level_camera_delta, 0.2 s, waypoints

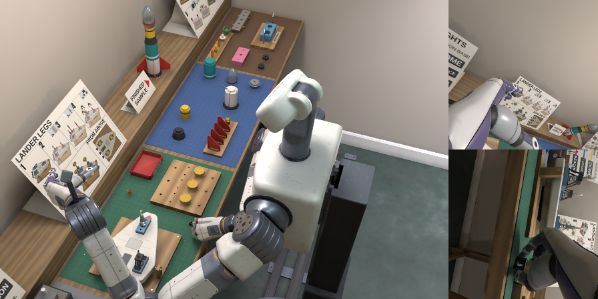R -63 1526 1076, -33 64 69, -90 0 -44, 9, tips 15 29 124, 17 63 125, 6 43 70, -10 40 62, -21 40 57. L -369 1005 882, 13 26 96, 96 -26 -6, 96, tips 15 12 123, 21 -106 124, 4 -106 125, -13 -107 122, -28 -104 102. Camera 2364, 1 72 69, 100 -1 0

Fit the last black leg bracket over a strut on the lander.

R500490500500500500491t502522493i502479492m500500497r500500497l501501499 L500500500
